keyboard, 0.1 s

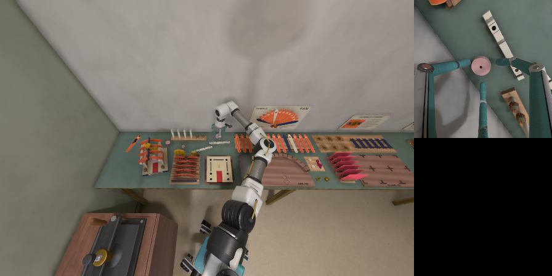R 98 918 719, 0 99 10, -87 5 -49, 60, tips 0 -36 199, 32 18 200, -32 18 200. Base. Head -59 53. Camera 964, 0 80 60, 100 0 0

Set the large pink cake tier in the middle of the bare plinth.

> f2 w1
